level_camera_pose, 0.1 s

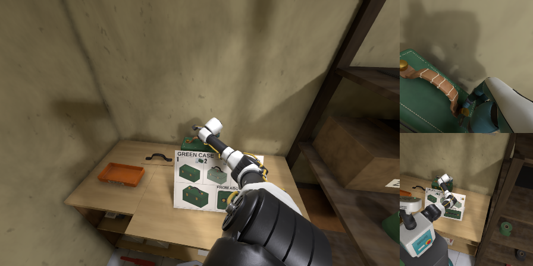R 69 623 731, 1 100 0, 11 0 99, 3, tips 16 34 124, 15 61 126, 6 44 67, -10 40 60, -21 40 54. Base. Head -54 37. Camera 1568, 0 60 80, 100 0 0
R517656433501600500511500599003t500500500i500500500m500500500r500500500l500500500 B500500500 E500500

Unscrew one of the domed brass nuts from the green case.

R518656433500600500473500596000t500514495i503485495m500500498r500501498l500500499
